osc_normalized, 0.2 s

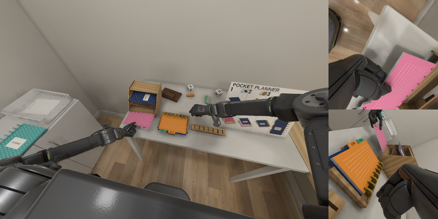R 566 -80 900, 33 14 -93, 1 99 15, 0, tips 18 37 68, 14 40 104, 5 36 63, -8 34 55, -19 32 50. L 448 277 864, 93 -34 -10, 12 3 99, 0, tips 13 -33 104, 19 -45 105, 6 -44 104, -8 -34 49, -18 -34 45. Base. Camera 127 17 1467, 61 13 -78, 20 -98 0

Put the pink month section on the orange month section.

[0.000, 0.000, 0.000, 0.000, 0.000, 0.000, 1.00, 0.000, 0.000, 0.000, 0.000, 0.000, 0.000, 0.000, 0.000, 0.000, 0.000, 0.000, 0.000, 0.000, 0.000, 0.000, -0.021, -0.276, 0.040, -0.009, 0.020, -0.003, 1.00, 0.000, 0.000, 0.000, 0.000, 0.000, 0.000, 0.001, -0.007, 0.007, 0.001, -0.006, -0.009, -0.002, -0.007, -0.003, 0.000, 0.000, 0.000]
